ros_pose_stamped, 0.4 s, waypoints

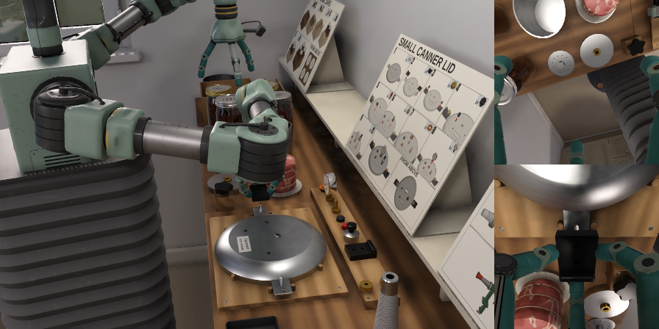R 452 -83 70, 1 8 -100, -77 64 5, 42, tips 0 -30 146, 27 15 146, -23 14 146. L 459 162 299, 0 0 -100, 0 -100 0, 142, tips 0 82 147, 71 -41 147, -71 -41 147. Base. Camera 129 -1177 673, 24 87 -43, 96 -29 -5
right_pose: {position: {x: 0.4520, y: -0.0832, z: 0.0700}, orientation: {x: -0.422, y: 0.906, z: 0.035, w: 0.021}}
right_gripper: {position: 0.0423}
right_thumb: {thumb_x: 0.0000, thumb_y: -0.0299, thumb_z: 0.1462}
right_index: {index_x: 0.0269, index_y: 0.0151, index_z: 0.1460}
right_middle: {middle_x: -0.0230, middle_y: 0.0136, middle_z: 0.1456}
left_pose: {position: {x: 0.4593, y: 0.1616, z: 0.2985}, orientation: {x: -1.000, y: 0.000, z: 0.001, w: 0.000}}
left_gripper: {position: 0.1421}
left_thumb: {thumb_x: 0.0000, thumb_y: 0.0820, thumb_z: 0.1466}
left_index: {index_x: 0.0711, index_y: -0.0410, index_z: 0.1465}
left_middle: {middle_x: -0.0711, middle_y: -0.0410, middle_z: 0.1465}
base: {forward: 0.0000, left: 0.0000, turn_left: 0.000}

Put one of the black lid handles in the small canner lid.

right_pose: {position: {x: 0.4518, y: -0.0845, z: 0.0576}, orientation: {x: -0.418, y: 0.908, z: 0.033, w: 0.017}}
right_gripper: {position: 0.0278}
right_thumb: {thumb_x: 0.0010, thumb_y: -0.0168, thumb_z: 0.1419}
right_index: {index_x: 0.0102, index_y: 0.0030, index_z: 0.1382}
right_middle: {middle_x: -0.0130, middle_y: 0.0076, middle_z: 0.1416}
left_pose: {position: {x: 0.4593, y: 0.1615, z: 0.2986}, orientation: {x: -1.000, y: 0.000, z: 0.001, w: 0.001}}
base: {forward: 0.0000, left: -0.0002, turn_left: 0.000}
